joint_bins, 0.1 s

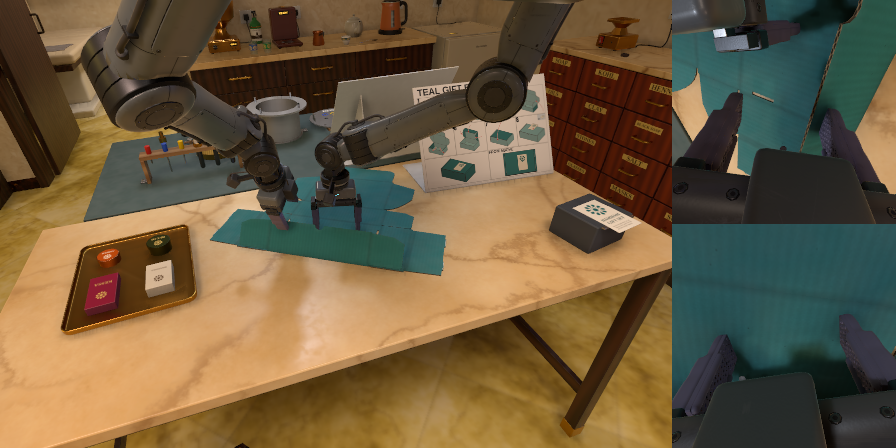R joints 8 -4 -23 59 3 -68 62, 420 -84 815, 1 -1 -100, -66 -75 0, 94. L joints 47 19 -93 66 -31 -17 -31, 483 22 881, 21 -36 -91, -45 79 -42, 71. Torso joints 672. Base. Camera -209 485 1402, 61 -55 -57, -69 -72 -4

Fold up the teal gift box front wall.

128 128 128 128 128 128 128 255 127 121 127 116 130 132 125 190 128 128 128 128
